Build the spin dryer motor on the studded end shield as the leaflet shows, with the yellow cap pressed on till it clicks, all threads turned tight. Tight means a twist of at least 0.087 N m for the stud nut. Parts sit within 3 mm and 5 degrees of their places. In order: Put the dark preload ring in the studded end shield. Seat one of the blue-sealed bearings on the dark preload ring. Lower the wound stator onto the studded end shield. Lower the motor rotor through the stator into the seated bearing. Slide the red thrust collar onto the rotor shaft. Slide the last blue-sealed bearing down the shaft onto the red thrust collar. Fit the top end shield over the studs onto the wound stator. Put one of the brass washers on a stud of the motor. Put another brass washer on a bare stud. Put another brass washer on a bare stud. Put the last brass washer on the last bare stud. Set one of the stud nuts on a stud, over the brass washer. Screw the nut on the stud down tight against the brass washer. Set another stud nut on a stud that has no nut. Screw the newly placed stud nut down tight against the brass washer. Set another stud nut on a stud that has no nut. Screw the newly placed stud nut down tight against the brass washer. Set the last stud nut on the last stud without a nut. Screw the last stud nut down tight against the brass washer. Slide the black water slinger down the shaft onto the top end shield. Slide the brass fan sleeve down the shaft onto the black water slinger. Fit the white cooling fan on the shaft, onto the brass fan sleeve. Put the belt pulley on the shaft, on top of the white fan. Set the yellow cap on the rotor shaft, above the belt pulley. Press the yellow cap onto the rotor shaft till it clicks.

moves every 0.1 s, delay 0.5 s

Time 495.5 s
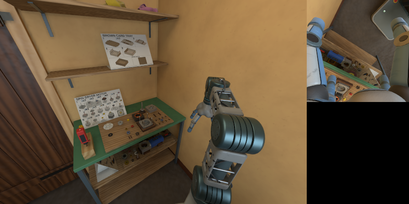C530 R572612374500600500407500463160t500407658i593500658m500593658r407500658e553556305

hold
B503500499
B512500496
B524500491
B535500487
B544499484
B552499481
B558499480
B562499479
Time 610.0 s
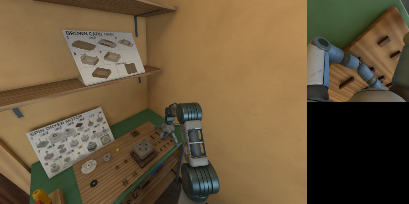C530 R525679413491600499427493432002t500490628i624500638m500511628r376500638e539574354

R495474491500509499500t500501499i493500505m500497497r506500505
R488472482500516499500i493500505r507500505e498483475
R480474472500525498500i493500505r506500504
R476478463499532498500i493500504r505500504
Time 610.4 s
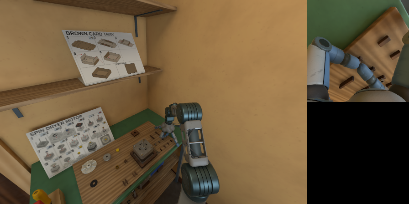C530 R525679413491600499427493432002t500490628i621500640m500511628r377500639e539574354

R471481459498535498500i495500504r506500504
R471482459498535498500
R472483459498535498500i498500501r501500500
R472483460498534498500i500500499r501500500
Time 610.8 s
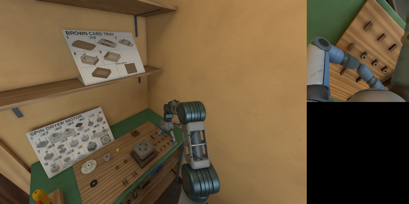C530 R521668408492600501416494446002t500490627i613500647m500511628r385500646e539568347

R473484462497532499500i502500499r501500501
R476486466497529499500i499500500
R482489473497524499500
R486492481498517500500i499500500
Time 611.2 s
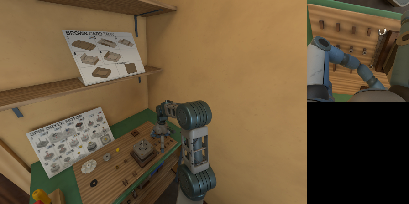C530 R509659391497600503400497496002t500490627i608500651m500511628r392500650e534560331

R492495490499509500500i499500500r499500499
hold
hold
Rt500501500r501500500
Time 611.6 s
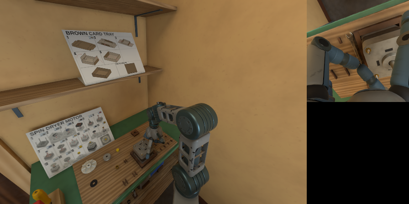C530 R499653375500600502409499541002t500490627i608500650m500511628r392500651e532556319

R500501500
R500502500499500500500
R500504500
R500505500
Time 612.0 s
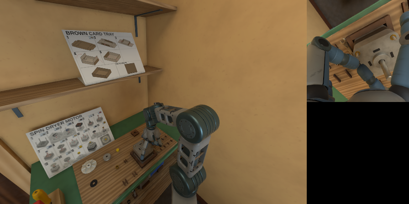C530 R496651371500600501414500552002t500490627i606500651m500511628r392500650e531556315

R500505499
R500505499
R500506500
R500506501
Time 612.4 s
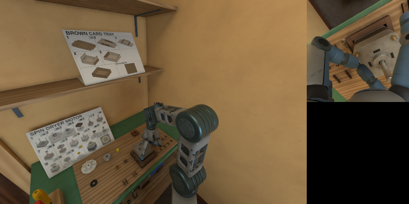C530 R496651371500600500414500552002t500490628i606500651m500510627r393500651e531556316

R500505500
R500505500
R500505500
R500505500t500502498i501500500
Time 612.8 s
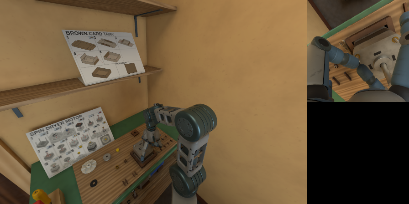C530 R496654371500600500414500552002t500490628i606500651m500510627r393500651e530556317

hold
hold
hold
Rt500501499m500499499
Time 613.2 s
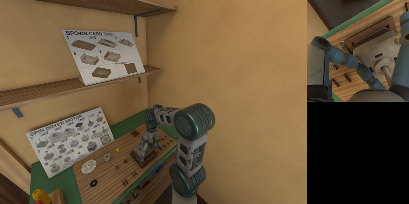C530 R496656371500600500414500552002t500490628i606500651m500510627r393500651e530556318

Rt500501500m500499500
Rt500498500m500502500
R500500500499500501500t500495500m500504500
R500501500490500506500i501500499m500505500r499500499
R500501500481500511500i509500494r491500494
R500502501477500514500i512500491r489500493
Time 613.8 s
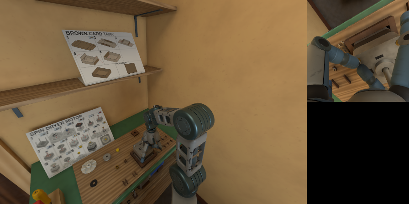C530 R496657371500600500414500552002t500490628i607500651m500511627r393500651e529556319

R500502500477500514500i512500491r490500493
R501501499485500509500t500500499i509500493r491500493
R502500500494500504500i506500495r493500494
Ri504500497
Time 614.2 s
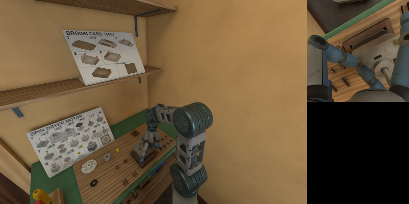C530 R495657371494599490414500552010t500485628i608500650m500514627r393500650e529556321

hold
Rt500505500m500495500r498500498
R499500500i501500499
Rt500505500m500495500
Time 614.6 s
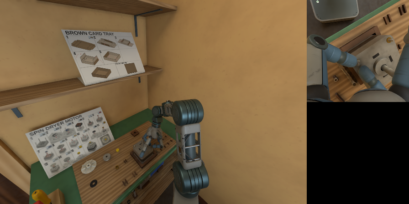C530 R495658370480592465414500551011t500485628i621500641m500516627r381500642e530561337

Rt500505500m500495500
R500500500500503500500t500500501m500495500
R500501501500516500500t500501499m500498498r501500501
R500501500500532500500t500502497i498500502m500497496r503500503
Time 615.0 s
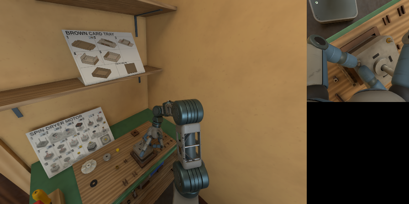C530 R495658370479591465414500552007t500487627i624500638m500514628r377500638e531561338

R500501500500547500500i496500503r504500504
R500501500500556500500i495500504r505500504
R500500501500559500500i495500504r507500505e508490454
R500500501500556501500t500503498i493500505m500496497r506500505
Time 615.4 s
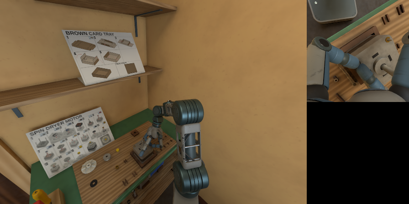C530 R495657370478591466415500553001t500490629i624500638m500511629r376500638e531561338

R500500500500545501500t500503497i494500505m500495496r506500505
R500500500500532500500i494500505r505500504e499500471
R500500501500526500500t500504496i494500504m500494495r506500504e509500480
R500500500500525500500i493500504e520501487
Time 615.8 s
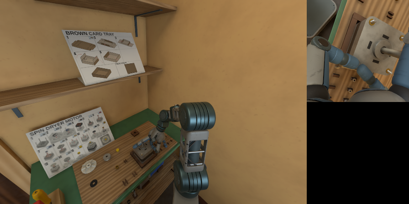C530 R494658371461592490475500597002t500490627i620500641m500511627r380500642e534557326

R500500500500528500500i495500503r505500503e525501491
R501500500500533500500t500505496i493500504m500493494r506500503e523500494
R500500500500537500500r506500504
R500501500499543500500t500506495i494500504m500492493r507500504
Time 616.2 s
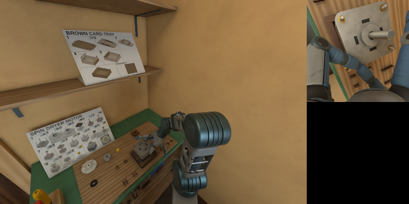C530 R495658372461591513532500595002t500490627i614500646m500511627r386500647e535556309

R501501500499551501500i494500503r506500503e495499517
R500500500501546501500
R500500500501524500500i496500502r504500502
hold
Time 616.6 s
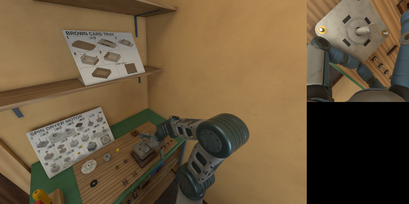C530 R495658373473591530574499567002t500490627i606500651m500510627r393500651e544556304

R500500500500500500500
R500500500500500500500t500505495i498500501m500493493r502500501
Rt500503497i498500501m500495496r502500501
Rt500502498i499500500m500497498r501500500
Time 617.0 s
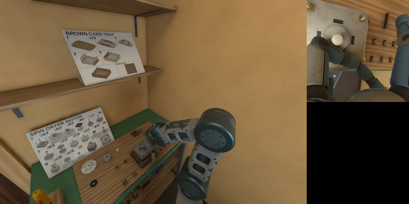C530 R495658373496591541600500509002t500490627i600500654m500510627r400500654e542556309

Rt500501500i501500500m500499500r499500500
R500500500500494500500t500498500m500502500
R500500500500483500500t500496500m500504500
R500500501500469500500t500495500m500505500e519502494
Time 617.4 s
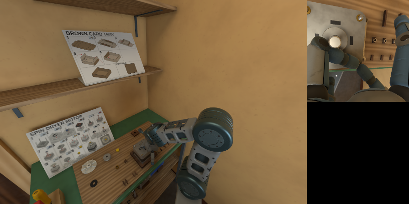C530 R496658373497591541600500507002t500490627i598500656m500510627r402500656e541556309

R499500501499454500500i506500497r494500497
R499499499499444501500i513500492r487500492
R496498500500440501500i518500488r486500491
R497499500500440501500i517500488r486500491
R499499499500440501500i513500490r486500490
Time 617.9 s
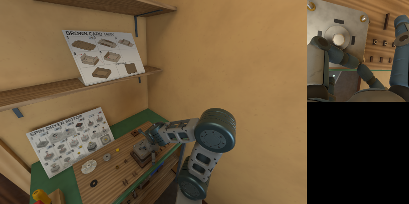C530 R496658373492591540598500519005t500488627i599500656m500512627r401500656e543556308

R500499499499440501500i509500493r489500491
R500500498499440501500
R502502499499440500500
R502502499499441500500i501500499r498500498
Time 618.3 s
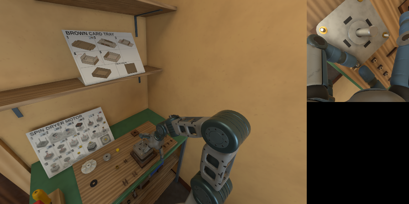C530 R494658372468592523558499582012t500485628i609500650m500516628r391500650e549556309

R501502500499441500500e479522541
R502502501499440499500
R502502500500451499500
R500501500500475499500
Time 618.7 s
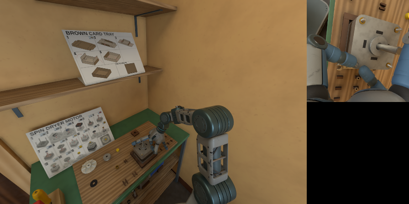C530 R493657371461591489472499596012t500485628i623500639m500516628r378500640e546561325

hold
hold
hold
R499500500t500505500m500495500
